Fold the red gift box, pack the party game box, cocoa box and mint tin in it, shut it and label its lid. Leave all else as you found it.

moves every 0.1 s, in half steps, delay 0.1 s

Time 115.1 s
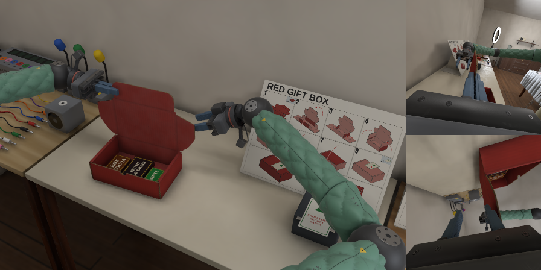C537 R491697528416541535461500408051e585681391 L435674538592503462462500408002e311648457

R498496461
R492496451
R481496451
R469496456
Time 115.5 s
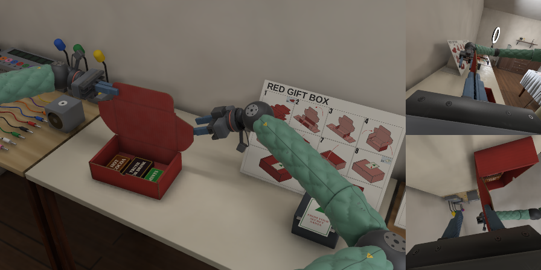C537 R490697522416541535461500408050e588680386 L436674537592503461461500408002e311648457

R459496467
R450496480e487502520
R441496491500498500497
R441496505
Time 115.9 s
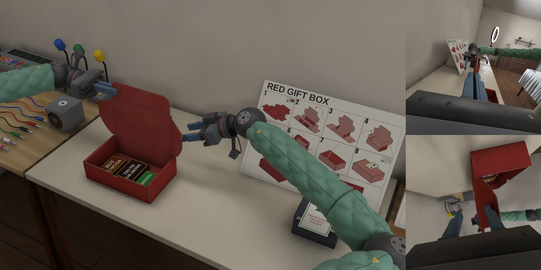C537 R482697515416541535461500408050e590679385 L435674538592504460460500408003e311648457

R444498515500500500493
R448498525
R450496530502502501486
R460496528
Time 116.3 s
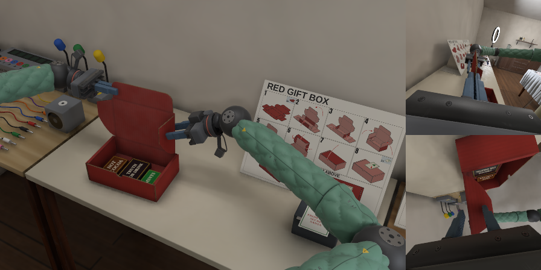C537 R473697518415541534462499408040e586680390 L435674538592503461461500408002e311648457

R472496523500500500490
R483496518501500498483
R488496514501500498484
hold
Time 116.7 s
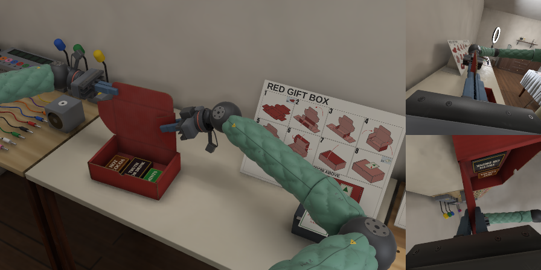C537 R468697523415541535462500408010e582680396 L435674538592503462462500408002e311648457

L502498492505498498500
L501500485534500487500
R493496501 L497502476566500474500
L496508473584500466500e488552493
